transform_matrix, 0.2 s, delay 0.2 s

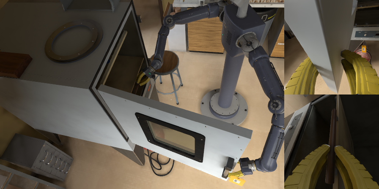R 867 54 1003, 86 39 -34, 45 -24 86, 9. L 459 880 987, 92 -21 -32, -22 -97 -1, 52. Camera 753 1187 2451, 6 -57 -82, -96 19 -20
right matrix: -0.253 0.446 0.859 0.867 0.891 -0.240 0.386 0.054 0.378 0.862 -0.337 1.003; gripper: 0.009
left matrix: 0.311 -0.223 0.924 0.459 -0.085 -0.975 -0.207 0.880 0.947 -0.014 -0.322 0.987; gripper: 0.052

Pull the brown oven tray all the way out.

right matrix: -0.243 0.485 0.841 0.776 0.880 -0.254 0.401 0.102 0.408 0.837 -0.365 1.003; gripper: 0.001
left matrix: 0.322 -0.173 0.931 0.460 -0.055 -0.985 -0.164 0.881 0.945 0.002 -0.326 0.988; gripper: 0.024
